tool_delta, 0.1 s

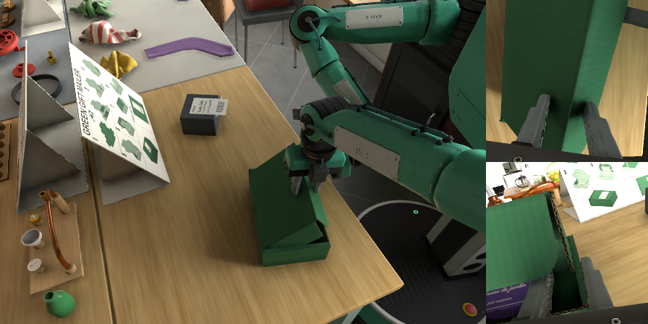R 125 697 574, -98 16 -7, -6 5 100, 30. L 119 628 446, -7 100 0, 99 7 12, 37. Base. Camera 798, -2 77 64, 100 3 0

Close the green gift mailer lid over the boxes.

R501511475500500497500 L499499502501500500498 B500500500
